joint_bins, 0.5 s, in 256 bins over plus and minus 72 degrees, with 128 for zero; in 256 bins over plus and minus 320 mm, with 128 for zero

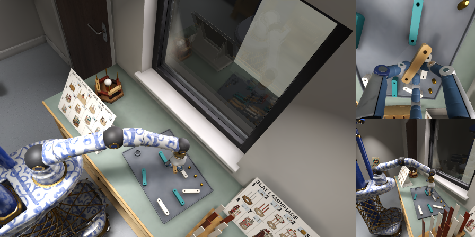R joints 32 65 -9 49 9 65 -7, 579 -365 86, 1 0 -100, 85 -53 2, 23, tips 0 -22 147, 16 10 145, -16 10 145. Torso joints 586. Base. Camera 60 -632 1423, 47 30 -83, 71 -69 15

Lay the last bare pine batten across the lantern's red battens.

97 110 116 157 137 119 199 13 128 128 128 126 129 127 130 128 127 128 128 128 128
